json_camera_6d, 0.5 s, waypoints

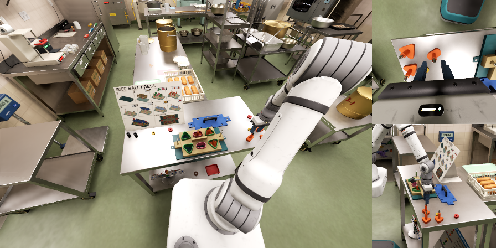R 428 41 783, 0 62 79, -98 16 -13, 36. Camera 735, 0 -62 -78
{"arm": {"position": [0.428, 0.041, 0.783], "rotation": [0.201, 0.770, -0.606, -0.980, 0.156, -0.127], "gripper": 0.036}}

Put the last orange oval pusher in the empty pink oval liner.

{"arm": {"position": [0.428, 0.069, 0.817], "rotation": [0.209, 0.768, -0.606, -0.978, 0.161, -0.133], "gripper": 0.036}}
